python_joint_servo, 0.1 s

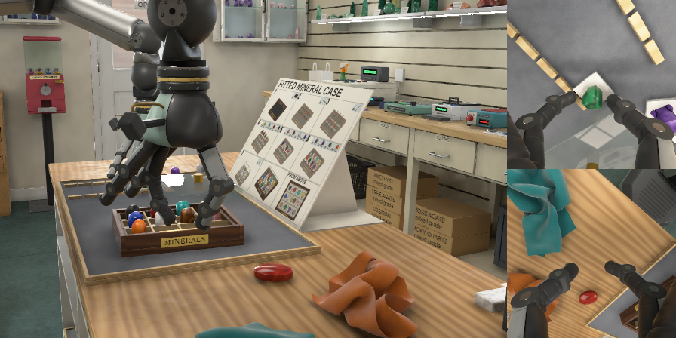R joints 127 67 -126 128 -80 10 19, 406 -339 146, 0 0 -100, -63 77 0, 31, tips 0 -25 145, 23 103 129, 0 24 146, -23 103 129. L joints 106 54 -124 102 -67 10 3, 492 327 43, -6 -7 -100, 69 72 -9, 36, tips 0 27 145, 23 -103 129, 0 -26 147, -23 -103 129. Torso joints 780. Base. Camera 230 -982 345, 37 90 -21, 93 -38 1
right.servo_j([2.219, 1.162, -2.200, 2.236, -1.404, 0.171, 0.325])
right.gripper.move(0.031)
right.move_thumb(0.000, -0.025, 0.145)
right.move_index(0.023, 0.103, 0.129)
right.move_middle(0.000, 0.024, 0.146)
right.move_ring(-0.023, 0.103, 0.129)
left.servo_j([1.842, 0.940, -2.158, 1.788, -1.174, 0.168, 0.047])
left.gripper.move(0.036)
left.move_thumb(0.000, 0.027, 0.145)
left.move_index(0.023, -0.103, 0.129)
left.move_middle(0.000, -0.026, 0.147)
left.move_ring(-0.023, -0.103, 0.129)
torso.move(0.780)
base.move(0.000, 0.000, 0.000)

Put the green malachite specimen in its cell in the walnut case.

right.gripper.move(0.032)
right.move_thumb(0.000, -0.026, 0.145)
right.move_middle(0.000, 0.025, 0.147)
left.servo_j([1.842, 0.941, -2.157, 1.789, -1.174, 0.167, 0.047])
left.gripper.move(0.024)
left.move_thumb(0.000, 0.019, 0.145)
left.move_index(0.023, -0.102, 0.129)
left.move_middle(0.000, -0.018, 0.147)
